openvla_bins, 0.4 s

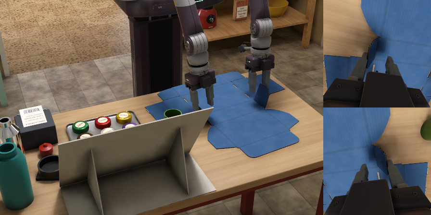R 144 -12 1680, 14 89 43, -89 31 -35, 49. L 356 -73 1767, 4 92 38, -90 20 -39, 46. Base. Camera 963, -2 -84 -54

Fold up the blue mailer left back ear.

129 130 130 125 124 134 108 128 131 130 132 132 120 114 128 128 128
